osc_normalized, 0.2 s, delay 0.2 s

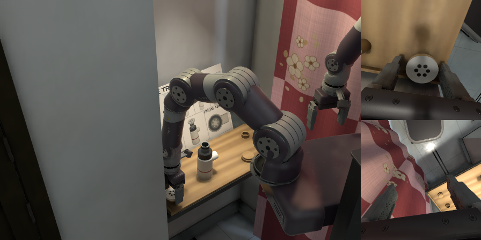R 272 -71 332, 0 0 -100, 0 100 0, 94. L 353 421 44, 1 0 -100, -91 -42 -1, 72. Base. Camera -700 585 1182, 78 -15 -61, -21 -98 -2

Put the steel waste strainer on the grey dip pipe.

[0.000, 0.000, 0.000, 0.000, 0.000, 0.000, -1.00, 0.001, 0.002, -0.002, 0.009, 0.010, 0.000, 0.04, 0.000, 0.000, 0.000]
